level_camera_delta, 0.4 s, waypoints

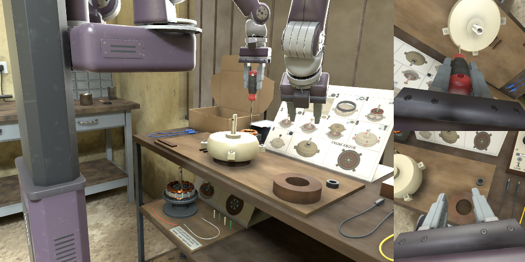R 268 132 704, 31 76 57, 89 -2 -46, 46. L 190 83 989, -1 100 0, -87 0 49, 32. Base. Camera 352, 0 24 97, 100 -1 0

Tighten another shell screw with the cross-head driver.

R500500500 L481504527501400501491 B500500500
